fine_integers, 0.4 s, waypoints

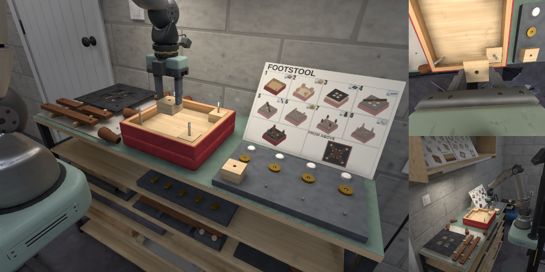R 421 -101 206, 0 -1 -100, 0 -100 1, 55. Base. Camera -94 -504 457, 76 41 -51, 49 -87 2
42063,-10064,20570,31328,71,16,5496,0,0,0

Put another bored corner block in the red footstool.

42588,2843,20769,31445,-65,-26,4525,0,22,0
